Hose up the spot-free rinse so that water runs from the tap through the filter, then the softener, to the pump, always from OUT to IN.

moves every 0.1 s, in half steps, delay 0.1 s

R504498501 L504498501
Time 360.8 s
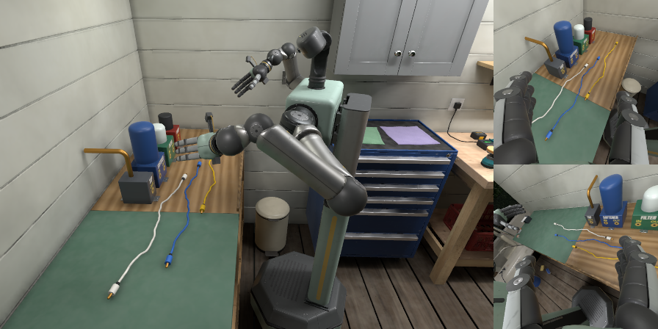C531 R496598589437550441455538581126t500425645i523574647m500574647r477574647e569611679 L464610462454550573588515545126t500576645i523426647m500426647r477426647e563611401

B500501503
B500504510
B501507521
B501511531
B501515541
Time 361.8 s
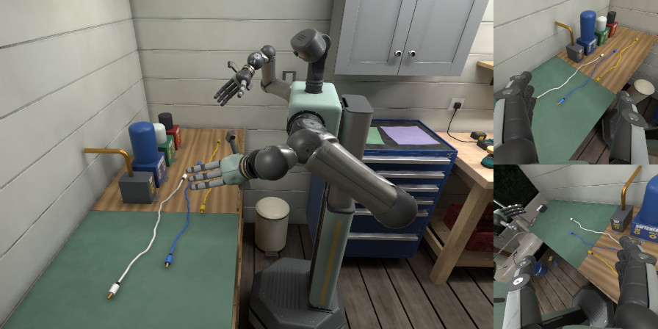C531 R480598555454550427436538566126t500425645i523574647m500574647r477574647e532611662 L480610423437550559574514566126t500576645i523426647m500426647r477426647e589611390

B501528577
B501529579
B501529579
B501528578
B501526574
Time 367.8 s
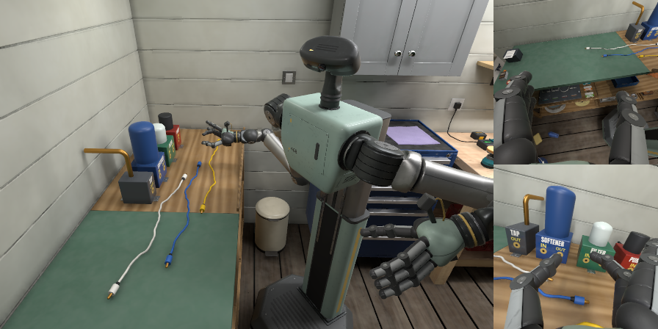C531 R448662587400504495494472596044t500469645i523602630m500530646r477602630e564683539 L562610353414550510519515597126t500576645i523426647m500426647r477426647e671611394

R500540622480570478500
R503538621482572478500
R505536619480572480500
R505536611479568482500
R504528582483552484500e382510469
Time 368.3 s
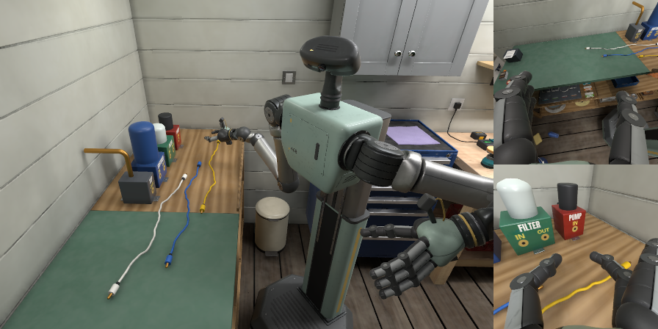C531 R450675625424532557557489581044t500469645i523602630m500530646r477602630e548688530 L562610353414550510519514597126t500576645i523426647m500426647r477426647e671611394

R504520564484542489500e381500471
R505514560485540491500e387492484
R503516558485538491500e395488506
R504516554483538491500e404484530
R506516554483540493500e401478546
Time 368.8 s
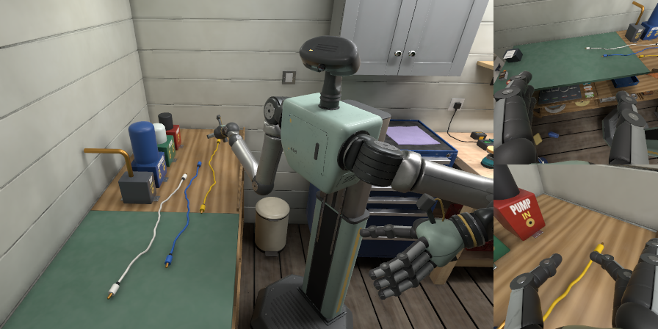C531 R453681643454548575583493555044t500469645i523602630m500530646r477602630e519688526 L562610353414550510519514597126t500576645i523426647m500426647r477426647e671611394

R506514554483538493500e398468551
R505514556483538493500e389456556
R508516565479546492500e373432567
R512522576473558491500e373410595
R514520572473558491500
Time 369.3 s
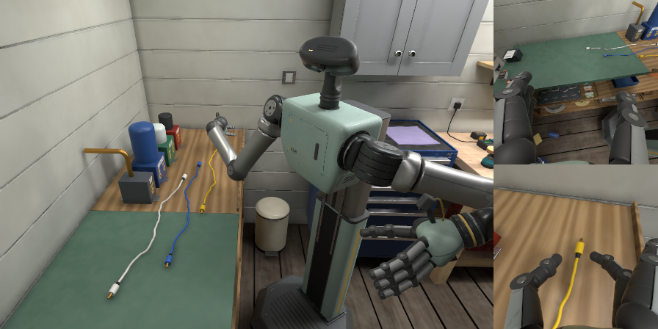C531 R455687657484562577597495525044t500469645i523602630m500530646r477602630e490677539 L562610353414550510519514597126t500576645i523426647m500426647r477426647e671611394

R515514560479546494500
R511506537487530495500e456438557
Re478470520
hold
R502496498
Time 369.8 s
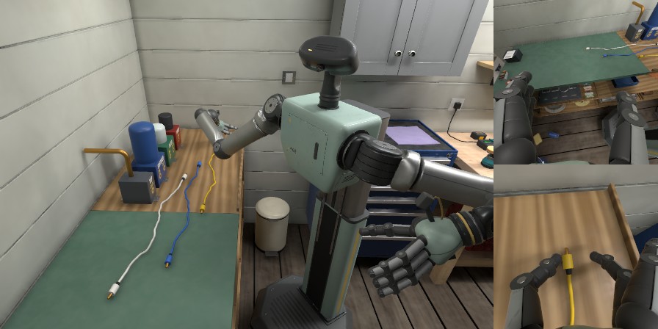C531 R458691670514574566599490490044t500469645i523602630m500530646r477602630e473659557 L561609353414550510519515597126t500576645i523426647m500426647r477426647e671611394

hold
hold
hold
R502498502
hold
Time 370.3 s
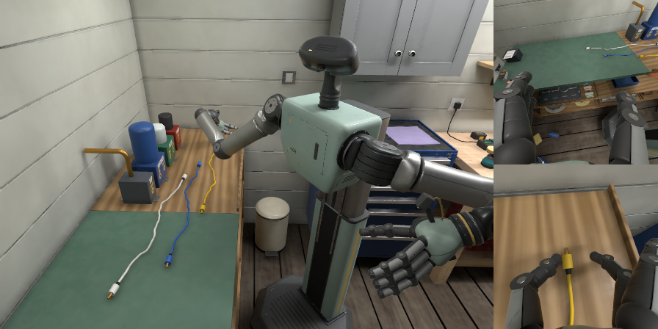C531 R459691670513573567599490491044t500469645i523602630m500530646r477602630e473659557 L561610353414550510519515597126t500576645i523426647m500426647r477426647e671611394

hold
R500500500
R496512499500502502500
R488526498t500502500m500498500
R482542497498502500500i500500499m500496499r500500499
R483550495t500511498i500498501m500484496r500498501
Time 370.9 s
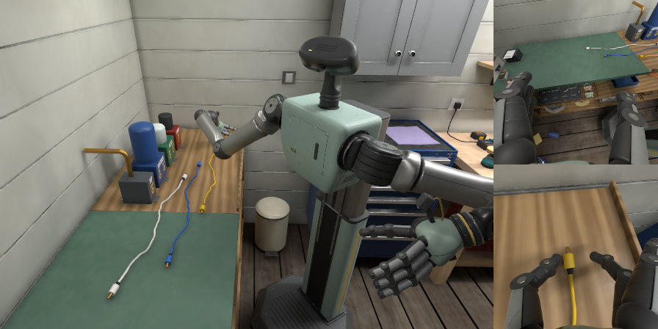C531 R457694670513574566599491490043t500469645i523602630m500530646r477602630e473659557 L561610353414550510519515597126t500576645i523426647m500426647r477426647e671611394

R488544498500502500500t500502500i500501499m500498500r500501499
R496532499t500504500m500498501
R502520500t500504499i500504496m500497500r500504496
R502514500t500514496i500501499m500480493r500501499
Rt500501501i500503497m500499501r500503497
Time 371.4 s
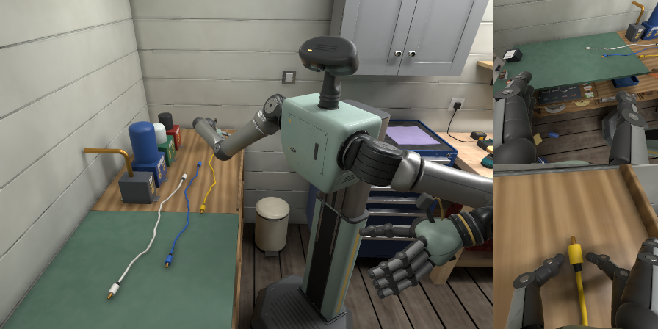C531 R454704669515574566599491488032t500474644i523600632m500523646r477600632e474660556 L561610353414550510519515597126t500576645i523426647m500426647r477426647e671611394

R502504498t500506499i500503498m500492498r500503498
Rt500502500i500504496m500498500r500504496
Rt500516494i500501499m500476489r500501499
Rt500528486i500496503m500462476r500496503
Rt500532482i500494505m500458470r500494505
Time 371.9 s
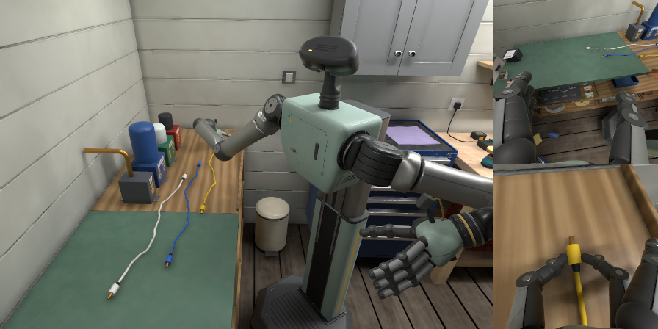C531 R454705669514574566599491488017t500480644i523601631m500514644r477601631e474661556 L561610353414550510519514597126t500576645i523426647m500426647r477426647e671611394

Rt500533482i500494505m500458470r500494505
Ri500494505r500494505
Ri500493505r500493505
Ri500493505r500493505
hold
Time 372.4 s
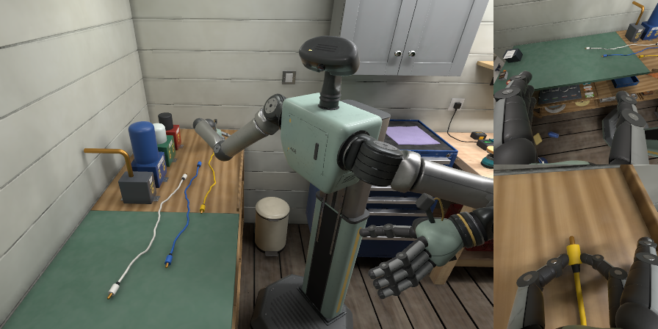C531 R454705669515574566599491488014t500482643i523593637m500513644r477593637e474661556 L561610353414550510519514597126t500576645i523426647m500426647r477426647e671611394

R502498500i500496502r500496503
R494476497500496500500
R485448495500490500500t500529484i500498501m500460473r500499500
R465440491500478500500t500524489i500494503m500466481
R450446486500468500500t500519492i500493504m500473487r500499501
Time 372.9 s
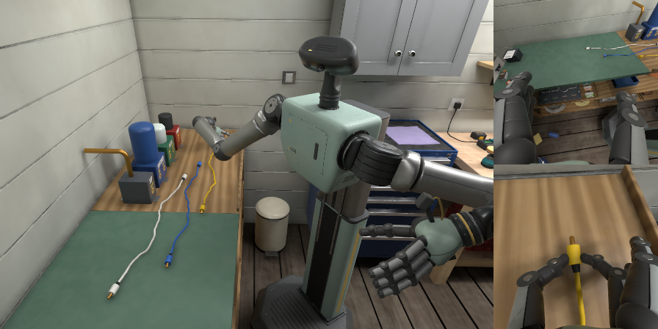C531 R453700669512574566599491492014t500482643i523586641m500513644r477587642e473660555 L561610353414550510519515597126t500576645i523426647m500426647r477426647e671611394

R452466486500464500500t500513495m500480492r500495503
R461484490500462500500i500496502
R471494494500462500500t500514495i500499500r500499501e518522491
R473498495500462500500
R473500495500462500500
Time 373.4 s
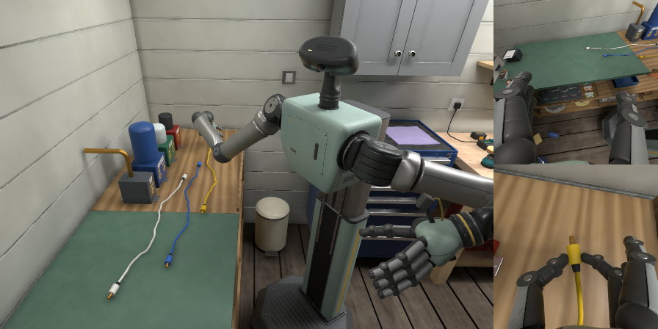C531 R440692665490574567596490525016t500481643i523579645m500514645r477583644e474662552 L561610353414550510519515597126t500576645i523426647m500426647r477426647e671611394

R474498495500462500500i500499500r500504497
R473498493500462500500
R473498495500462500500
R474498495500462502500
R476498497500462502500
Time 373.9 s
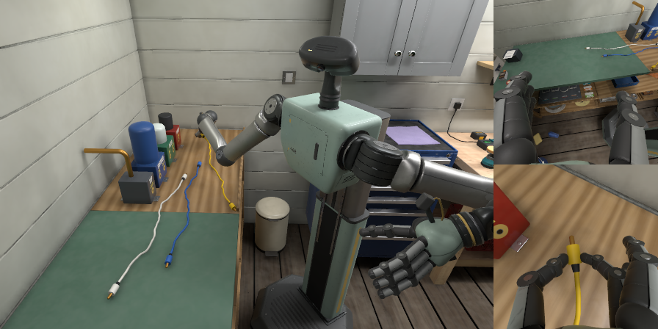C531 R432692663468574559581489558016t500481644i523578645m500514645r477584643e477665551 L561610353414550510519514597126t500576645i523426647m500426647r477426647e671611394

R476498495500462500500
R480498496500462500500
R482498497500462500500
R482498498500462500500
R482498498500462500500
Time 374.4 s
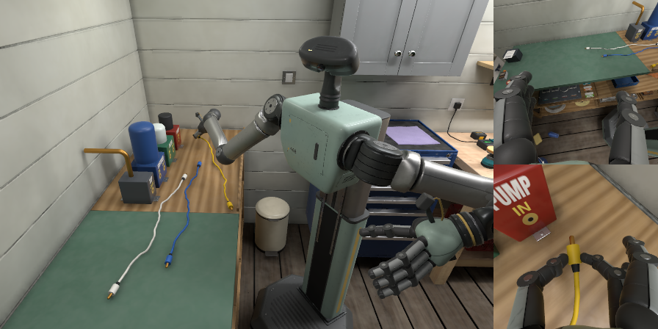C531 R425692661449574543555489583016t500481644i523578645m500514645r477583643e476664553 L561610353414550510519515597126t500576645i523426647m500426647r477426647e671611394

R482498498500462502500
R480500498500462502500
R476502499500464500500
R471510500500472500500
R471514500500480500500t500517493m500478489
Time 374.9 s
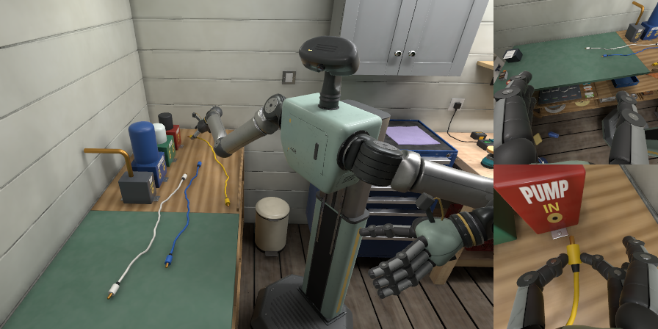C531 R419692660438574525526490596016t500480644i523578645m500514645r477583643e474658561 L561610353414550510519515597126t500576645i523426647m500426647r477426647e671611394

R482510500500488500500t500515494m500480491
hold
hold
hold
hold
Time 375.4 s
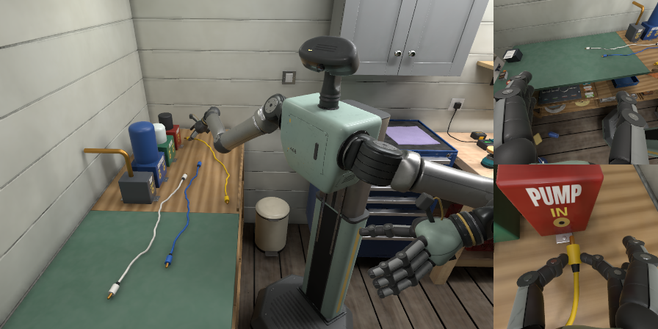C531 R414695660435574516513489599016t500481644i523578645m500514645r477583643e473655565 L561610353414550510519515597126t500576645i523426647m500426647r477426647e671611394

hold
R502498498
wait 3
R488500489499496496500
R473500480500494492500
R470500486
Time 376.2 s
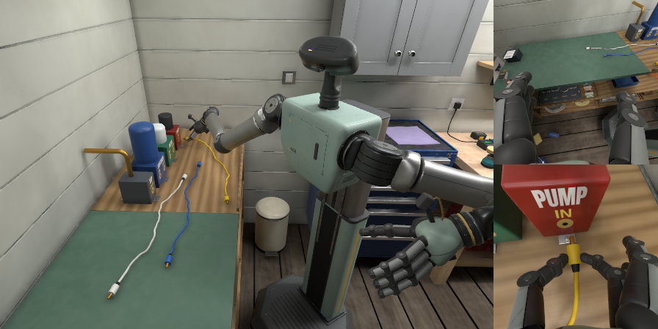C531 R412695659437576515511490599016t500481644i523578645m500514645r477583643e473655564 L561610353414550510519515597126t500576645i523426647m500426647r477426647e671611394

R473500495500498498500
R478498500
R481496502
R481496502
R479496502
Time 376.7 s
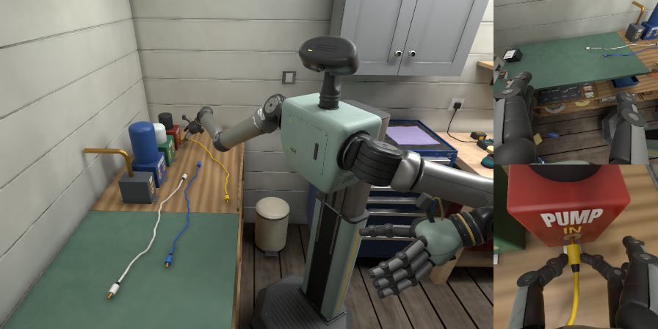C531 R405695658438577514510489599015t500481644i523578645m500514645r477583643e472653566 L561610353414550510519515597126t500576645i523426647m500426647r477426647e671611394

R476498499t500517493m500478489
R473500501t500520491m500473486
R473500501t500523489m500468482
R469502502t500526487m500464477
Rt500529485m500461473
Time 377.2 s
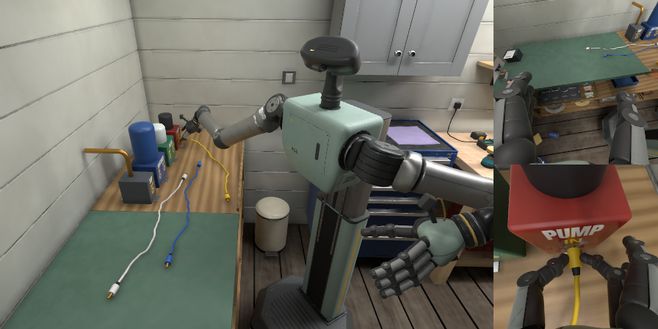C531 R401694658438577514510490599013t500482643i523578645m500513644r477583643e471651568 L562610353414550510519515597126t500576645i523426647m500426647r477426647e671611393

R482506500t500531483m500459470
Rt500528484
Rt500527485
Rt500524487m500459469
R494510501t500513494m500474486r500503498
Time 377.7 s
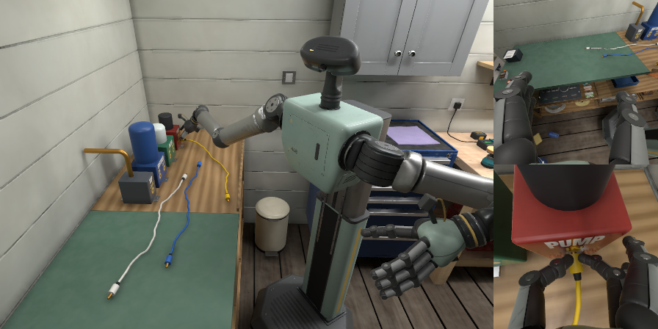C531 R399693658438577515510489599006t500488640i523578645m500511644r477583643e471650568 L562610353414550510519514597126t500576645i523426647m500426647r477426647e671611394

R502504500t500501500m500497499r500501500
R506500499t500499500m500501500
hold
R504502501t500499500m500501499
Rt500498500r500499501
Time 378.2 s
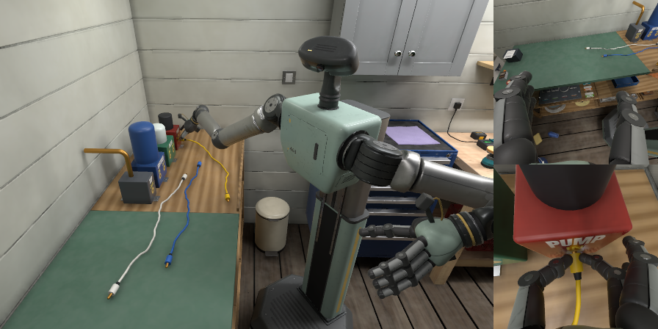C531 R400693657438577514509489599009t500486640i523578645m500512644r477584643e471651567 L561610353414550509519515597126t500576645i523426647m500426647r477426647e671611394

R510502500t500496501i500505498m500503500r500503498
R525508499m500504501
R535512499t500495503i500524485m500501501r500518486
R537510497t500499502i500518488m500496500r500517487
R531508496i500513491m500494499r500515489
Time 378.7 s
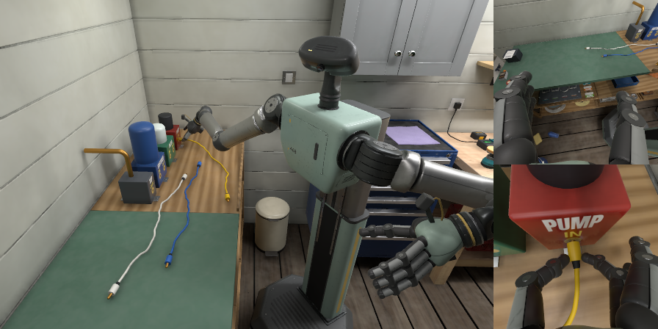C531 R405695657438577514510489599018t500481642i523591638m500516645r477589640e472653566 L561610353414550510519515597126t500576645i523426647m500426647r477426647e671611394

Rt500503500i500501499m500494498r500507494
Rt500504500i500497502m500494499r500503498
Rt500497502i500505496m500506503r500506495
Rt500500502m500506503
Rt500501502
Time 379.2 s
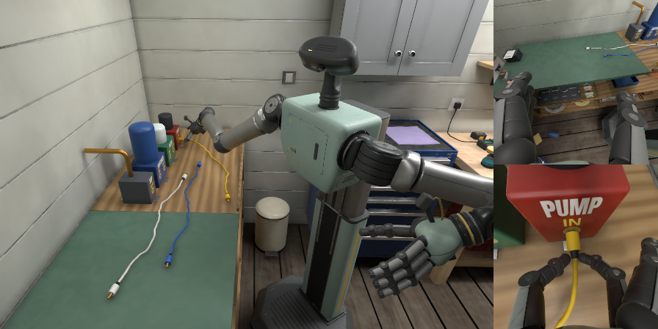C531 R408696657438577514510489599013t500482644i523599632m500513645r477599632e473655565 L561610353414550510519515597126t500576645i523426647m500426647r477426647e671611394

Rt500503501r500502498
Rt500504500m500501500
Rt500507497i500499501m500487495r500499501
Rt500501500i500499500m500498500r500500499
Rt500501500m500497500
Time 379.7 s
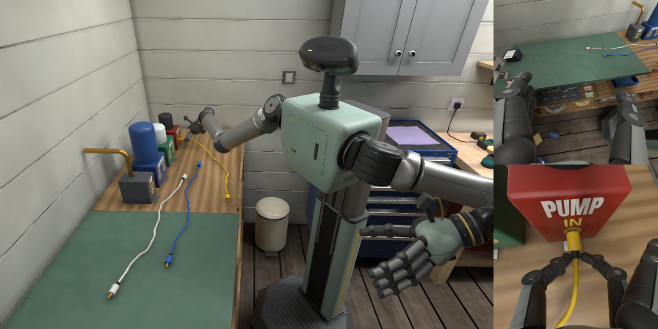C531 R408696657438577514509489599012t500485645i523603629m500515646r477602629e473655565 L561610353414550510519515597126t500576645i523426647m500426647r477426647e671611394

Rt500509497i500499501m500488495r500498501
Rt500519491i500498502m500473486r500497502
Rt500522489i500496503m500470482r500496504
R494498501t500520491i500493505m500473485r500495504
R484498501t500517492i500493505m500476487r500496503
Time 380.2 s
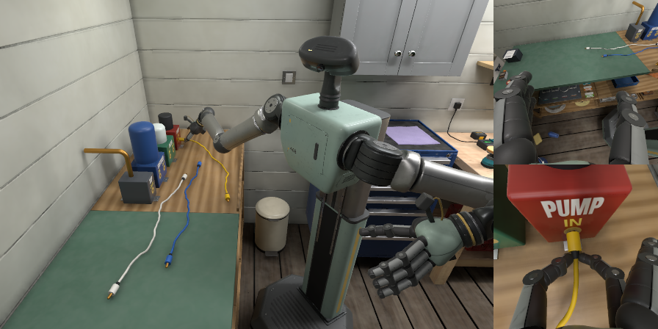C531 R408696657438577514510489599006t500488644i523597634m500511645r477595636e473655565 L561610353414550510519515597126t500576645i523426647m500426647r477426647e671611394

R475498501t500516493i500493505m500477489r500496503
R469500500t500514494i500493504m500479490r500496502
R465502501i500493504r500497502
R461502502i500494503m500480490
R469502502t500513494i500494503m500480491r500496502
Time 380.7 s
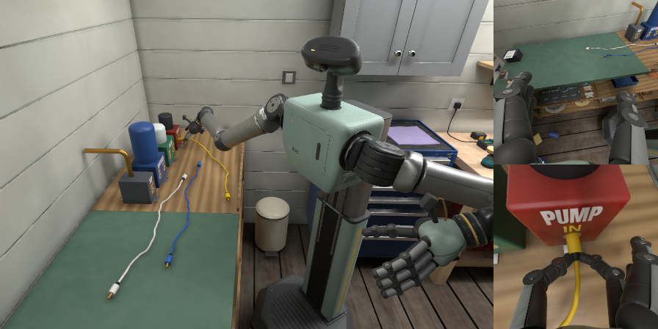C531 R406696657438577514510490599006t500488644i523586641m500512645r477589640e472653566 L563610353414550510519515597126t500576645i523426647m500426647r477426647e671611393

R471502502t500514494i500494503m500479490r500497502
Rt500515493i500494503m500476488
Rt500517493m500474487r500497502
R473502503t500517492m500474486r500498501
R487500502t500513495i500504498m500480490r500502498
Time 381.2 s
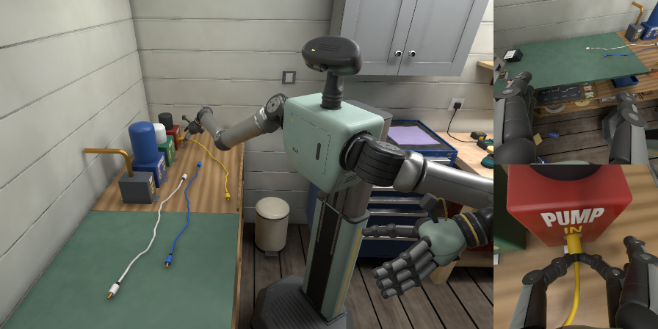C531 R406696657438577514510490599006t500488643i523579645m500512645r477585642e472653566 L563610353414550510519515597126t500576645i523426647m500426647r477426647e671611393

R502498500500502500500t500503499i500514492m500493497r500508494
R502498500t500494502i500518490m500503501r500516489
Rt500493501i500517489m500505501r500515489
R498498500t500492502i500513490m500505501r500511491
Rt500493502m500504501r500504496
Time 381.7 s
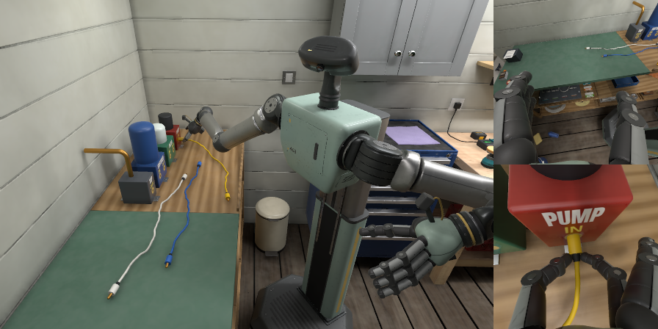C531 R406696657438578514510490599013t500484644i523596634m500515646r477600632e472654565 L561610353414550509519515597126t500576645i523426647m500426647r477426647e671611394

Rt500495501m500502500r500504497
Rt500499500m500500501r500503498
Rt500501500m500499500r500504496
R504496503r500501499
Rr500501499
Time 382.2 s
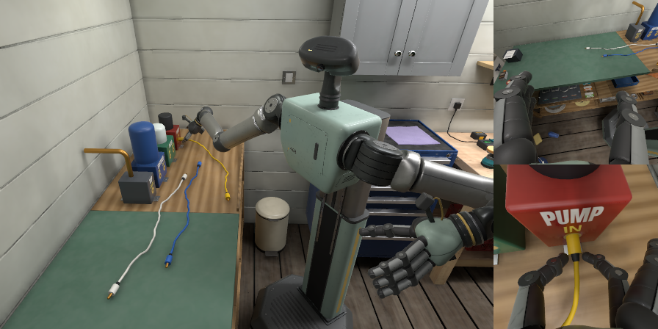C531 R406696657438577515511490599020t500480645i523602629m500518647r477601630e472654565 L561610353414550510519515597126t500576645i523426647m500426647r477426647e671611394

R504498501r500503497
Rr500503497
hold
R509490498t500498500m500502500
R525470495t500494500m500506500
R543448490t500491500m500509500
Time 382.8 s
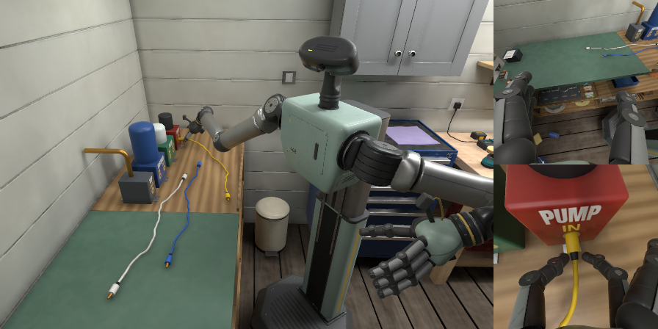C531 R407695657438577515511490599019t500481645i523602629m500517647r477601631e472654565 L561610353414550510519515597126t500576645i523426647m500426647r477426647e671611394

R557432489t500489500m500511500
R559430489
R549442491
R534462494
R516482499
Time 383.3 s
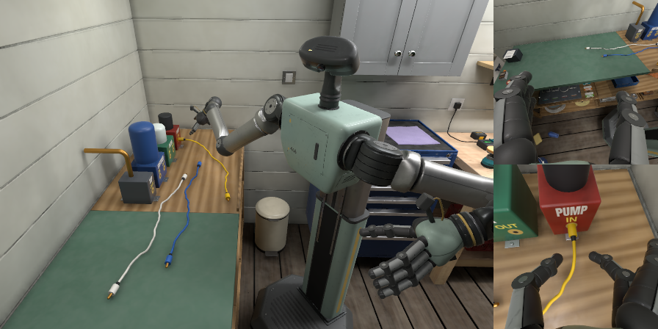C531 R420679655438577515511489599042t500470645i523602629m500529647r477601631e476659564 L562610353414550510519515597126t500576645i523426647m500426647r477426647e671611394

hold
R500500500
hold
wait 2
R500498498
R498500498
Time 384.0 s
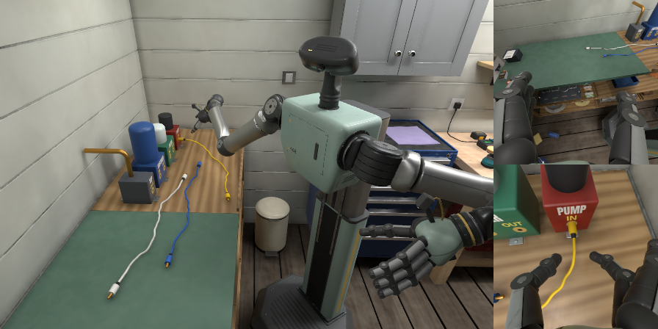C531 R422677655439578515511490599044t500468645i523602629m500530647r477601631e477659565 L561610353414550510519515597126t500576645i523426647m500426647r477426647e671611394

hold
hold
hold
B498501500
B489504498
B475510495
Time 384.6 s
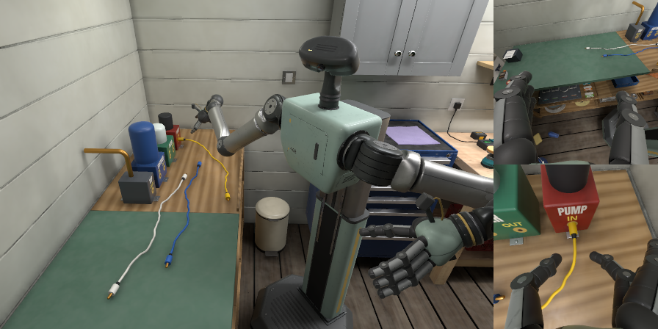C531 R422677654439578515511490599044t500468645i523602629m500530647r477601631e477659564 L561610353414550510519515597126t500576645i523426647m500426647r477426647e671611394

B462516492
B455519490
B457518491
B465515493
B478509496
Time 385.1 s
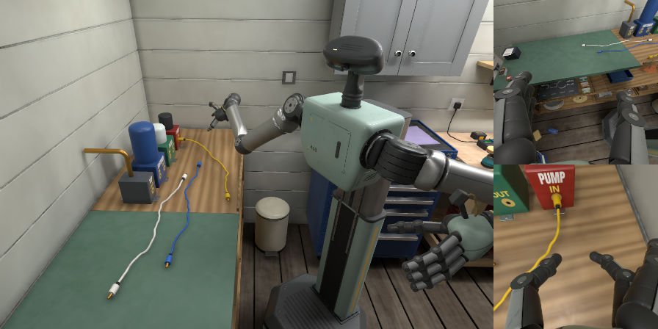C531 R449676662439577516514490599044t500468645i523602629m500530647r477601631e500659570 L581609356414550512522515596126t500576645i523426647m500426647r477426647e689611394

hold
hold
hold
hold
hold
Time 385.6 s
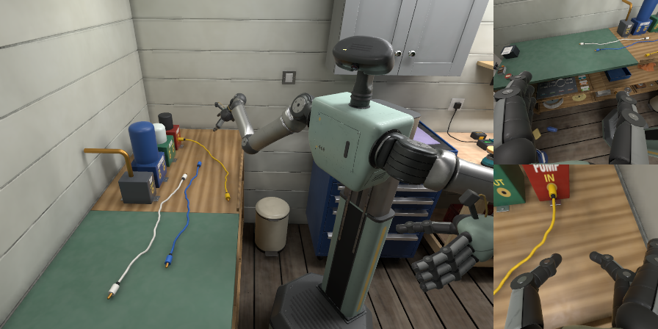C531 R453678663439578517514490598044t500468645i523602629m500530647r477601631e506659571 L582610357415551513523514596126t500576645i523426647m500426647r477426647e694611393

hold
hold
hold
R498500500
hold
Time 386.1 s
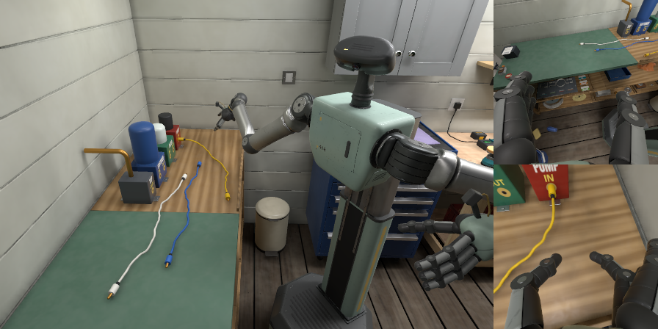C531 R455677663439577517514490598044t500468645i523602629m500530647r477601631e507659571 L584610357414550513523515596126t500576645i523426647m500426647r477426647e694611393

hold
hold
hold
Re500504492
hold
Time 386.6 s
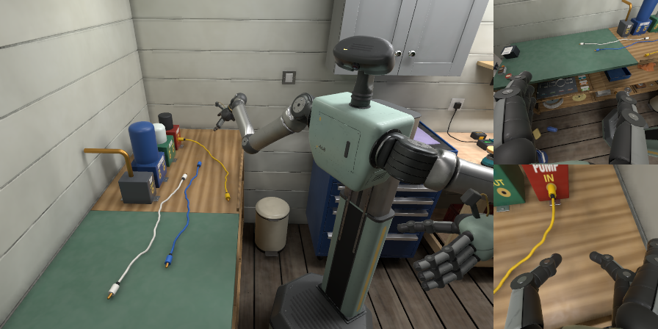C531 R455677663439578517514490598044t500468645i523602629m500530647r477601631e507659571 L584610357414550513523515596126t500576645i523426647m500426647r477426647e694611393

hold
hold
hold
hold
Re498494510
hold
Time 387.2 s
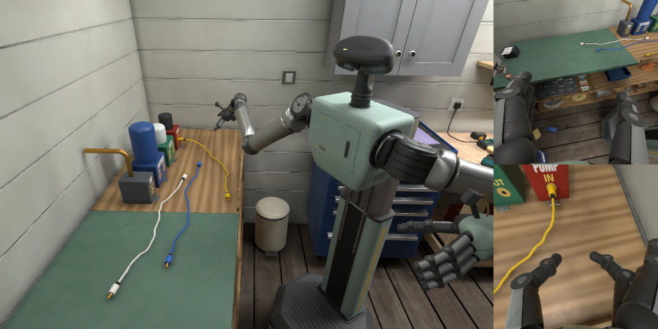C531 R455677663439578517514490598044t500468645i523602629m500530647r477601631e506660570 L584610357414550513523515596126t500576645i523426647m500426647r477426647e694611393

Re501490516
Re502488519
R500498500e504488519
Re501504494
R501492494502498498500e509494514
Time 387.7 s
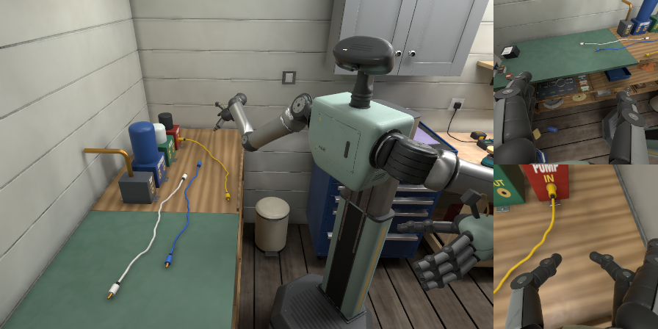C531 R454677663439577517514490598044t500468645i523602629m500530647r477601631e506657574 L584610357414550513523515596126t500576645i523426647m500426647r477426647e694611393

R500480482510496492500e505496517
R496466471519496485500e531532490
R496466458524494482500e546564462
R496472448526490481500e549566459
R494476446530488481500e543552459
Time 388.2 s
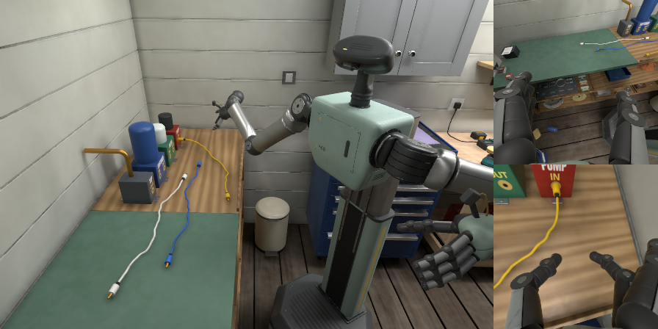C531 R454672658446580524509477597044t500468645i523602629m500530647r477601631e512664571 L583610357414550513523515596126t500576645i523426647m500426647r477426647e694611393

R495488444531488486500e470492474
R495498442531486490500
R497512420539482489500
R500524394547476491500
R505528381548468493500
